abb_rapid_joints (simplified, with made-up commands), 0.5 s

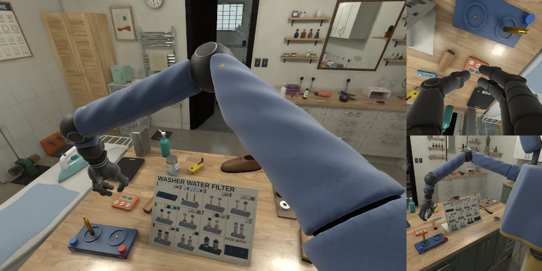R joints 106 -3 -115 88 -66 5 99, 788 201 195, 21 -2 -98, 14 99 1, 15, tips 0 -20 175, 15 19 177, -15 18 177. Torso joints 821. Base. Camera 146 -24 801, 83 -22 -51, -25 -97 0
MoveAbsJ [106.5,-2.7,-115.4,87.7,-66.1,4.9,98.7], v10, fine, tool0;
g_MoveTo 15.5;
Set_thumb [0.0,-19.6,175.3];
Set_index [15.2,18.6,177.0];
Set_middle [-15.2,18.1,177.1];
Set_torso [821.3];
Set_base [0.0,0.0,0.0];

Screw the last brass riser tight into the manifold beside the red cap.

MoveAbsJ [106.8,10.5,-118.1,91.4,-62.3,3.2,81.5], v400, fine, tool0;
g_MoveTo 20.1;
Set_thumb [0.0,-21.6,176.4];
Set_index [15.2,20.9,177.4];
Set_middle [-15.2,20.7,177.5];
Set_base [0.0,-0.1,0.0];
